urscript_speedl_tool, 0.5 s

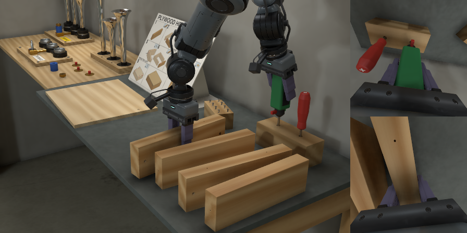R 13 552 1106, 0 100 0, -62 0 79, 42. L 302 441 1192, 29 94 17, -52 1 85, 46. Base. Camera 612, 0 40 92, 100 0 0

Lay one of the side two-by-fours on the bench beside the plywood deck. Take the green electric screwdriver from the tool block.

speedl(in_tool([-0.001, 0.000, -0.160, 0.00, 0.00, 0.00]), a=5) # right
rq_move(168) # right
speedl(in_tool([-0.062, -0.004, -0.176, 0.00, 0.00, 0.00]), a=5) # left
rq_move(156) # left
set_base([0.000, 0.000, 0.000])
